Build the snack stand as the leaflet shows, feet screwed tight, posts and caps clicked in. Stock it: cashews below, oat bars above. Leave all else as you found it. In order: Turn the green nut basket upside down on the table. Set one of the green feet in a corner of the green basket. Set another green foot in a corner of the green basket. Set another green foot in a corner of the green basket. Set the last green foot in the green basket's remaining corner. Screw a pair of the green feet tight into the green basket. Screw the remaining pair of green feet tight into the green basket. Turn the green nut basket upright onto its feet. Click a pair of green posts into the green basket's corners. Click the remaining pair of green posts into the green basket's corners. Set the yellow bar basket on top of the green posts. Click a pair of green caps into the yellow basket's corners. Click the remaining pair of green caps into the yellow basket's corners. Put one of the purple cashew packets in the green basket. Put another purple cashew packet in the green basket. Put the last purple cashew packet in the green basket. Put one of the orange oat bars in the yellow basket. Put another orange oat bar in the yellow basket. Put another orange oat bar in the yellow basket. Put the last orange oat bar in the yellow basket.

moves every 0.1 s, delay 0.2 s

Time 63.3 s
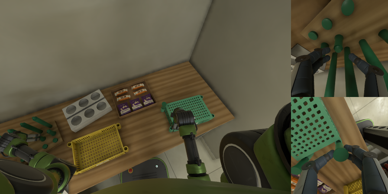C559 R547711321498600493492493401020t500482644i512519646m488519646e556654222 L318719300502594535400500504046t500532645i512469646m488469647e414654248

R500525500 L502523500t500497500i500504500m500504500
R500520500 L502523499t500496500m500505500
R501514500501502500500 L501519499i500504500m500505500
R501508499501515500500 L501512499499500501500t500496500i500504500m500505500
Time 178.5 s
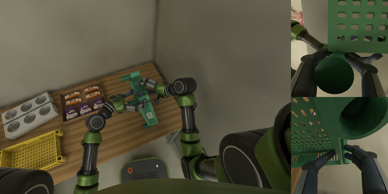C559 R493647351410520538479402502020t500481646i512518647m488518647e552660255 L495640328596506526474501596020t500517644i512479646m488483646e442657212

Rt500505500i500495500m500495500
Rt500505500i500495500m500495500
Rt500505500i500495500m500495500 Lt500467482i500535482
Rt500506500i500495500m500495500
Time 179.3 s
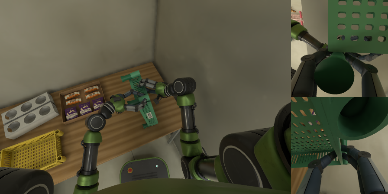C559 R493647351410520538479402502000t500491646i512508647m488509648e552660255 L495640328596506526474501596020t500518644i512479646m488483646e442657212

Rt500533476i500473484m500474484 Lt500503500i500497500m500497500
Rt500530479i500475486m500476486 Lt500503500i500497500m500497500
Rt500525484i500480489m500480489 Lt500513501i500489500m500486500
Rt500528481i500477487m500477487
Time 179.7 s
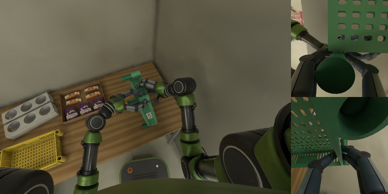C559 R493647351410520538479402502000t500494644i512507646m488507646e552660255 L495640328596506526474500596027t500521644i512475647m488479646e442657212

Rt500531478i500474485m500474485 Lt500510501i500494500
Rt500527482i500478488m500478488 Lm500496500
L499499498
Rt500530479i500476486m500476486 L489499495t500501500
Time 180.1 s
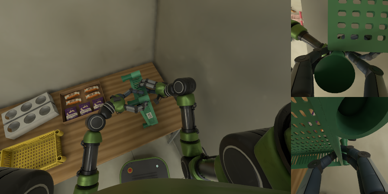C559 R493647351410520538479402502000t500494644i512507646m488507646e552660255 L495640328596506526474500596050t500533645i512466647m488467646e442657212

Rt500526484i500479489m500480489 L476498492t500501500
Rt500527483i500478488m500479488 L460497488
Rt500530479i500476486m500476486 L447496485t500498500i500503500m500503500
Rt500529480 L440497483499499501500t500492499i500506499m500506500
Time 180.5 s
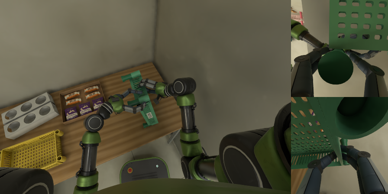C559 R493647351410520538479402502000t500493644i512507646m488507646e552660255 L491640326596506526474500596052t500535645i512466647m488466646e445656210

R500498498t500527483i500478488m500478488 L435498484498498503500t500498500i500502500m500502500
R498493498501500499500t500530480i500476486m500476486 L431504487493494509500t500490498i500508499m500507499
R494487496502500497500t500525484i500479489m500479489 L427510491488490516500t500502500i500499500m500499500
R483485490507500491500t500528481i500477487m500477487 L424516494483485521500
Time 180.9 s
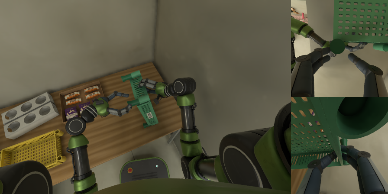C559 R493647351410520538479402502000t500493644i512507646m488507646e552660256 L472639322596508528472501596044t500530645i512470646m488470646e454656212

R471487483511500484500t500525484i500480489m500480489 L423519495480481523500t500505501
R461493476513498479500t500528481i500477487m500477487 L421521496478477524500
R454499472513497476500t500531478i500474485m500474485 L421521496478474523500
R451508471511496475500t500534475i500472483m500472483 L421521497478471522500
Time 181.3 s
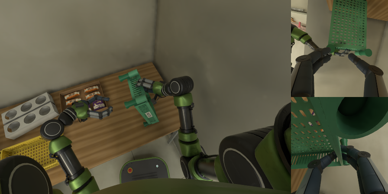C559 R487643348412527539468405494000t500493644i512507646m488507646e551660256 L448645320586534539456510589045t500531645i512470646m488469646e456657220

R450516471510496474500 L422521497479469521500
R451526472510496473500i500471482 L422522497479467521500
R454534473510496473500 L422522498481465521500
R458540475510496474500 L423522498482463520500
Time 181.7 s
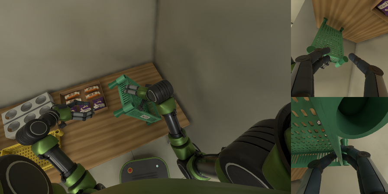C559 R472647339421546541444419481000t500494644i512507646m488507646e547659259 L423653319561562550428516568046t500532645i512469646m488469646e453659226

R463546477509496475500 L424521498484462519500
R468551479509497476500 L433518498487465517500
R472555482509497477500 L445515499490470515500
R476558484509498479500 L465509500494480511500
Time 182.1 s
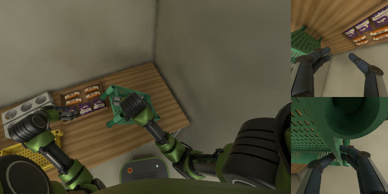C559 R459661331435562543425441471000t500493644i512507646m488506645e543659259 L397661319525581553406509532046t500532645i512469646m488469646e449659230

R479560486509498479500 L482504500
R483561488508498480500
R485561490508498480500 L499499499499498501500
R489557491508498482500
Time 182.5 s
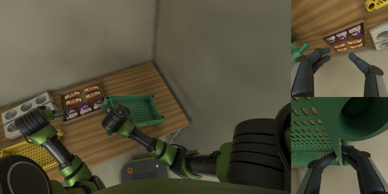C559 R451680327450572549414464465000t500494644i512507646m488506645e538658259 L385664318505586550401500510046t500532645i512469646m488469646e448659231

R491552493507499484500 L501499500
R494546495506499485500
R496541496506499487500
R498534496505499489500
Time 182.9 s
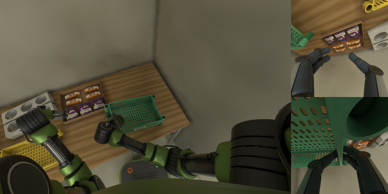C559 R447699325464576554409485461000t500494644i512507646m488506645e532657260 L385664319505587549400500509046t500532645i512469646m488469646e447660232

R499526497504500491500
R500516498
R500508499
hold
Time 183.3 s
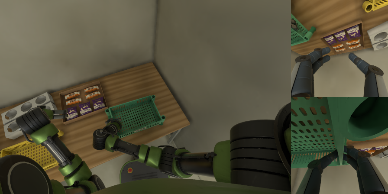C559 R446710324473577558408498460000t500494644i512507646m488507645e527656260 L385664319505587549400500509046t500532645i512469646m488469646e447660232

R501500499
hold
R501499499501500500500
hold
hold
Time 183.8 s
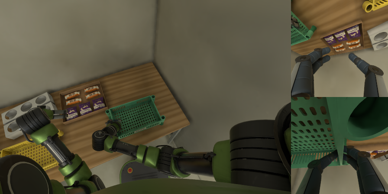C559 R446711324474577559408500460000t500494644i512507646m488507646e526655260 L385664319505587549400500509046t500532645i512469646m488469646e447660232

hold
hold
hold
R502498500 L502499499
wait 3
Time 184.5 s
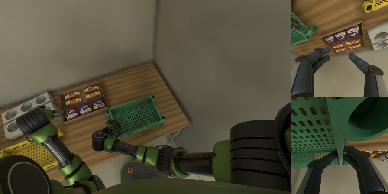C559 R446711324475577559408500460000t500494644i512507646m488507646e526656260 L385664319505587549400500509046t500532645i512469646m488469646e447660232

R502501499t500535474i500469480m500472482
R501503499t500528481i500475486m500477487
R501503499t500510495i500491496m500492496
R501502499t500499500i500501500m500501500
R501500499t500498500i500502500m500502500
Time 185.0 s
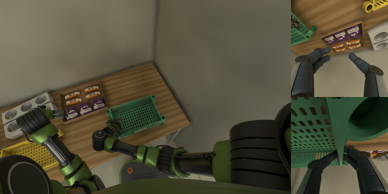C559 R446712324475577559408500460000t500493644i512507646m488507646e526655260 L385664319505587549400500509046t500532645i512469646m488469646e447660232

Rt500497500i500503500m500503500
Rt500497500i500504500m500503500
Rt500487500i500512500m500513500
Rt500487500i500512500
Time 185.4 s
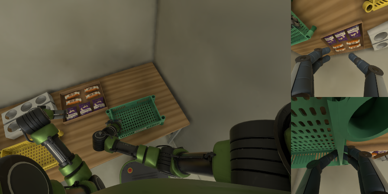C559 R446712324475576559408500460003t500490645i512510646m488510646e526655260 L385664319505587549400500509046t500532645i512469646m488469646e447660232

hold
Rt500495501
L499501500500501500500t500502500i500498500m500498500
L488507501501505498500
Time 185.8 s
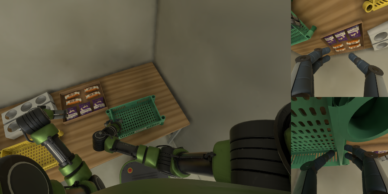C559 R446712324475576559408500460027t500477645i512522646m488521646e526656260 L385664319505587549400500509046t500532645i512469646m488469646e447660232

L473515504502511495500
L456523511502518493500
L445525520502524491500
L444518536502528491500
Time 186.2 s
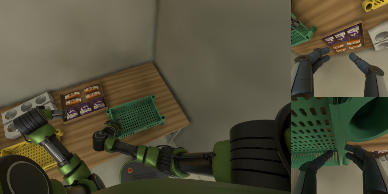C559 R446712324474576559408500460030t500476646i512523646m488522646e526655260 L380667320511586550401503516049t500534645i512468646m488468646e443660236

R501498498 L451507551501530491500
R504491493 L468495564499530494500
R508482486 L486486573498528496500
R512472480 L506483577496525500500
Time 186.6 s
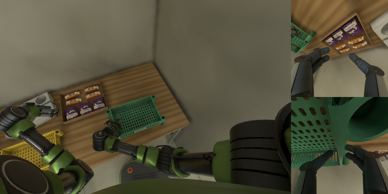C559 R447712324475577559408500460030t500476646i512523646m488522646e527656260 L364674332535583543412513545049t500534645i512468646m488467646e422655253

R517465478499501500500 L519483577496523502500
R522466485498502500500 L532489574496521505500
R528471496496503501500 L542496570496519506500
R534482502497503502500 L552505561497517509500
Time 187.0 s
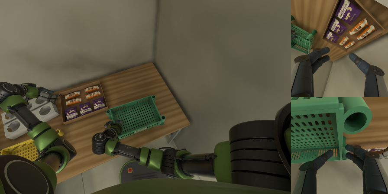C559 R450703318475577559408500461030t500476646i512523646m488522646e533657257 L365669355546584528428517568049t500534645i512468646m488467646e410645272

R538489503499503503500 L560513550498515511500
R541493502501502502500 L568521532501513513500
R542493502502500501500 L572525514503511514500
R543492503503499500500 L566524498505509513500
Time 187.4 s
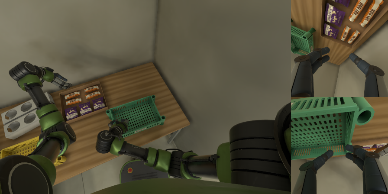C559 R461698318475578557407497464030t500476646i512523646m488522646e543659255 L380672375542589516441513580049t500534645i512467646m488467646e415642282

R541491503503498499500 L555520489506506511500
R536493502502497498500 L536513489
R529494502501497497500
R520497501 L507502497501501501500
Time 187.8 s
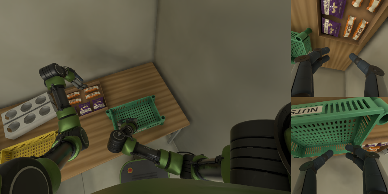C559 R473695320474577559407497462030t500476646i512523646m488522646e554660252 L399679376531594517448502586049t500534645i512467646m488467646e427650274

hold
hold
hold
hold
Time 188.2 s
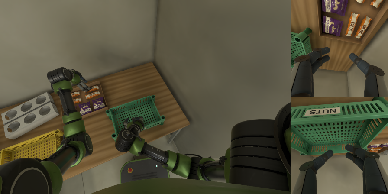C559 R479694320474577559408500460030t500476646i512523646m488522646e558659250 L402681375529594518449500586049t500534645i512467646m488467646e428651273

hold
hold
B500502501
B502507505
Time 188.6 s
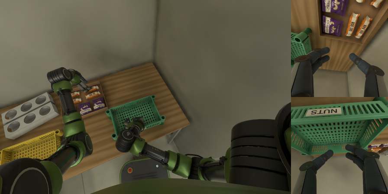C559 R480694320475577559408500460030t500476646i512523646m488522646e558659250 L402681375529594518449500586049t500534645i512467646m488467646e428651273

B503514510
B505522516
B506530522
B508538527
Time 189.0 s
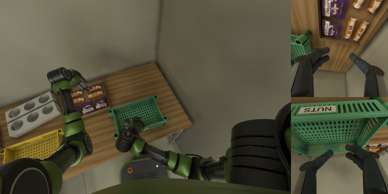C559 R479694320474577559408499460030t500476646i512523646m488522646e556659250 L402680375529594518449500586049t500534645i512467646m488467646e426651273

B509544531
B510549535
B511554539
B511558542
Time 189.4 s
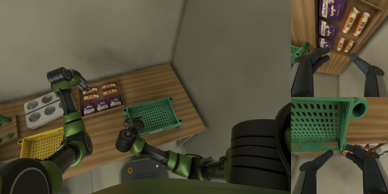C559 R479694320474577559408500460030t500476646i512523646m488522646e558659250 L402681375529594518449500586049t500534645i512467646m488467646e427651272

B511562544
B512564546
B513566547
B512567548
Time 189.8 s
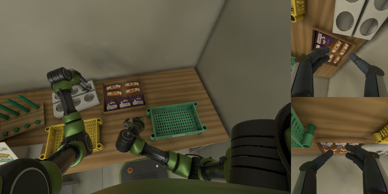C559 R479694320474577559408500460030t500476646i512523646m488522646e558659250 L402680374529594518449500586049t500534645i512467646m488467646e427651272

B512567548
B512565547
B512563545
B511560542
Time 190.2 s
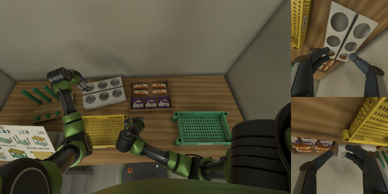C559 R480694320475577559408500460030t500476646i512523646m488522646e559659250 L403681374529594518449500586049t500534645i512467646m488467646e428651272

B511556540
R502499499 B510551537
B509545533
B508539528
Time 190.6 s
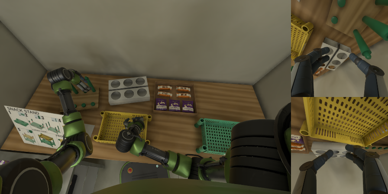C559 R480694320475577559408500460030t500476646i512523646m488522646e559659250 L403681374530594518449500586049t500534645i512467646m488467646e429651272

B507533524
B505526519
B504518513
B502510507
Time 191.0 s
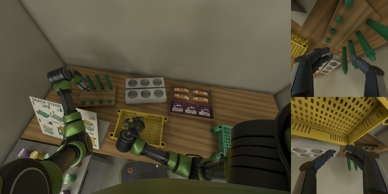C559 R480694320475577559408500460030t500476646i512523646m488522646e560659250 L403681374530594518449500586049t500534645i512467646m488467646e429651272

hold
hold
hold
hold
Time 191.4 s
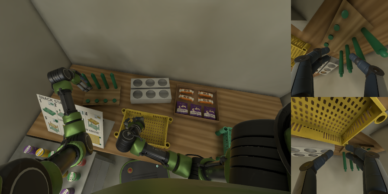C559 R480694320475577559408500460030t500476646i512523646m488522646e559659250 L403680375529594518449500586049t500534645i512467646m488467646e429651273

hold
R499502499 L494494512503499498500
R500504499 L489489527505498496500
R500509499 L481488546504497497500
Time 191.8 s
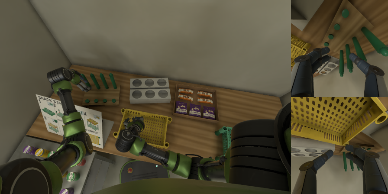C559 R479694320475577559408500460030t500476646i512523646m488522646e558659250 L402680375530594518449499586049t500534645i512467646m488467646e428650273

R500513499 L477493558500496499500
R499516499 L484507555497499502500
R499516499 L495521544496502503500
R499513499 L505528528
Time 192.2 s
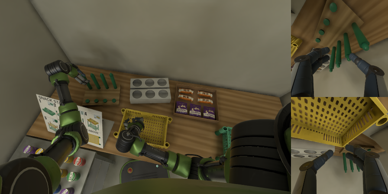C559 R479698320475577559408500460030t500476646i512523646m488522646e558660250 L396678392531593520446499584049t500534645i512467646m488467646e421641287

R500509498501499500500 L508527515
L507518505
R501502499 L505509501
hold
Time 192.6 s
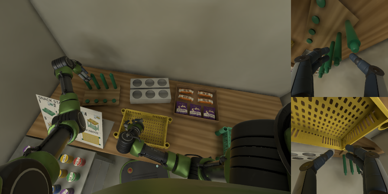C559 R479701320474577559408500460030t500476646i512523646m488522646e558659250 L397687398530594517449501586049t500534645i512467646m488467646e421636293

hold
hold
hold
R500499500t500492500i500509501m500509501 L504505500
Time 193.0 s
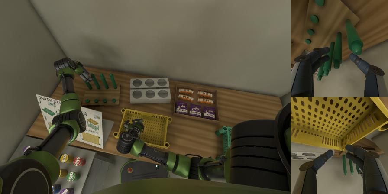C559 R479702320474576559409500460030t500476646i512523646m488522646e558659250 L397688399530594517448500586049t500534645i512467646m488467646e421636293

R500498501499499500500t500490500i500510501m500511501 L507512501501500501500
R498495504499498500500m500509500 L510521502
R497493508499497500500i500504500 L512526503t500496500i500504500m500504500
R495491512499496499500 L511526504t500495500m500505500
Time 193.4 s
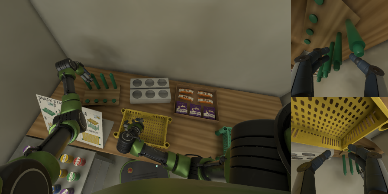C559 R478701321474577558409500459047t500467646i512531647m488531647e558659250 L399691400529594518448500586049t500534645i512467646m488467646e422637293

R494489515499495499500 L509521503t500495500i500505500
R493487517498495499500 L506513502t500495500i500504500m500505500
R492485518498494499500 L503506500t500495500i500504500m500504500
R492485518498494498500 Lt500495500i500504500m500504500
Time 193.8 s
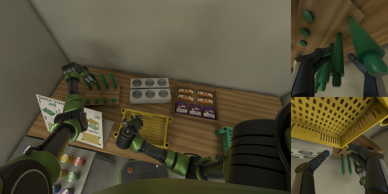C559 R476698325472578556411500454050t500466646i512533647m488533646e555660251 L402699401529594518449500586039t500528645i512472646m488472646e423636294

R492485519498494498500 Lt500495500i500504500m500504500
R492485519498494499500 Lt500495500i500504500m500504500
R493485519498494499500 Lt500495500i500504500m500504500
R492485519498494499500 Lt500495500i500504500m500504500
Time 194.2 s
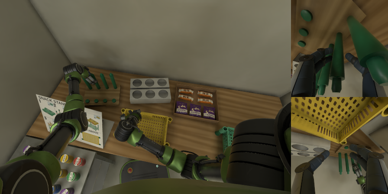C559 R473694331470580552414501449050t500466646i512533647m488533646e551660253 L402699401529594518448499586028t500522645i512477646m488477646e423636294

R492485519498494499500 Lt500495500i500504500m500504500
R492485519499493499500 Lt500501500i500504500m500499500
R492486519499493498500 Lt500493497i500505498m500505498
R492486519499493498500 Lt500476488i500517493m500519493
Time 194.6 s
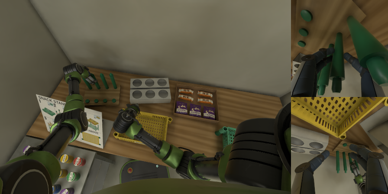C559 R470689337467582547418501443050t500466646i512533647m488533646e547659256 L402699401529594518448499586022t500519646i512480647m488479647e423636294

R492485520498494498500 L501498499t500468482i500523490m500525490
R492485519498494499500 L501492499t500471484
R492485519498494499500 L501485499m500524490
R492485519498494499500 L501474499
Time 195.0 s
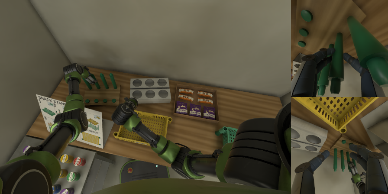C559 R467685344466583543423501437050t500466646i512533647m488533646e542659260 L402699401529594518448500586018t500516644i512481646m488481646e423636294

R493485519498494499500 L500466499t500473485i500523490
R492485519498494499500 L498459494t500471484i500525489m500526489
R493485519498494499500 L494456486t500469482i500526488m500527488
R492485519498494499500 L488452474
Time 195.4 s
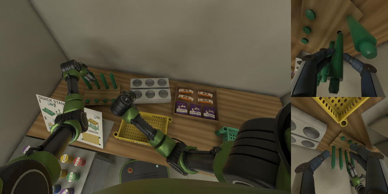C559 R464681350464585539427500432050t500466646i512533647m488533646e537657265 L401690400529594518448499586017t500515644i512481646m488481646e423637293

R493486518498494499500 L482449463t500468481i500528487m500529487
R494488515499495499500 L478447456t500465477i500531484m500532484
R495489512499495499500 L477448454t500463476i500532484m500534483
R497492509 L479454459t500464476
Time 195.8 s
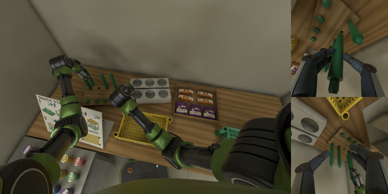C559 R462676356463586534432500427050t500466646i512533647m488533646e532656270 L396675391529594519448499586017t500515643i512481646m488481646e422641287

R498494506 L484463467i500533483
R499497503500499500500 L490476478
hold
R501499500
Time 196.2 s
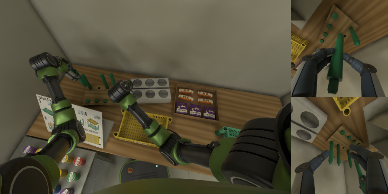C559 R461674359462587533434500425050t500466646i512533647m488533646e531655272 L390662380529594519448499586017t500515643i512481646m488481646e420643283

hold
L501498499
hold
hold
hold
